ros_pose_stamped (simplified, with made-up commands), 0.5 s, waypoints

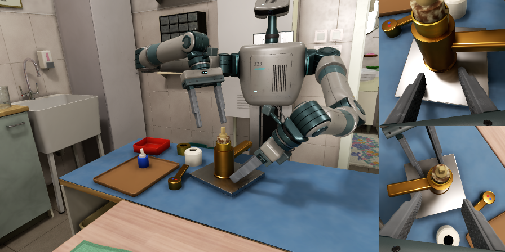R 673 -150 172, 30 25 -92, 63 -78 0, 71. L 730 -53 32, -18 -67 -72, -97 25 0, 57. Base. Camera 1423 53 400, -90 -33 -30, -33 94 -6
right_pose: {position: {x: 0.6731, y: -0.1502, z: 0.1717}, orientation: {x: -0.923, y: -0.328, z: -0.189, w: 0.069}}
right_gripper: {position: 0.0712}
left_pose: {position: {x: 0.7299, y: -0.0533, z: 0.0320}, orientation: {x: 0.566, y: -0.734, z: 0.229, w: 0.296}}
left_gripper: {position: 0.0574}
base: {forward: 0.0000, left: 0.0000, turn_left: 0.000}

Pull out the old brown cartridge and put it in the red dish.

right_pose: {position: {x: 0.7181, y: -0.1036, z: 0.1604}, orientation: {x: -0.950, y: -0.154, z: -0.267, w: 0.045}}
left_pose: {position: {x: 0.7300, y: -0.0546, z: 0.0081}, orientation: {x: 0.569, y: -0.738, z: 0.222, w: 0.286}}
left_gripper: {position: 0.0576}
base: {forward: -0.0001, left: 0.0000, turn_left: 0.000}
